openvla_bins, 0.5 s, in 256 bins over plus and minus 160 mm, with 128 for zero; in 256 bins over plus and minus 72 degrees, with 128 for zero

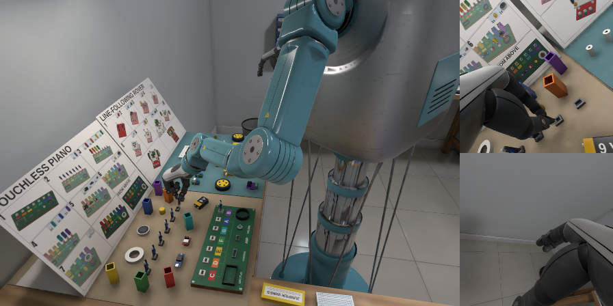R 173 -340 1323, 2 85 53, -62 -40 67, 96, tips 15 -12 123, 21 106 124, 4 106 125. L -161 136 936, 2 85 53, 98 8 -17, 0, tips 15 -40 124, 17 -53 125, 7 -44 64. Base. Camera 668, -2 -85 -53

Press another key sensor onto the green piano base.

128 128 128 128 128 128 255 128 128 128 128 128 128 128 128 128 206 140 91 127 127 118 0 128 128 128 128 128 128 128 127 128 128 128 128
